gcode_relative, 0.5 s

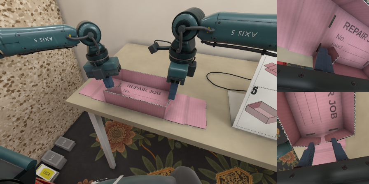R 460 12 71, 1 0 -100, 100 -3 1, 43. L 437 234 36, -1 -21 -98, 18 -96 20, 0. Base. Head 17 42. Camera 107 25 369, 71 22 -67, 30 -95 0

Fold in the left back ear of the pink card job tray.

T1 G91 G1 X0.0 Y0.0 Z0.0 A0.0 B0.0 C0.0 S44.9
T2 G91 G1 X63.5 Y70.5 Z-0.1 A9.9 B-0.3 C-0.1 S0.4
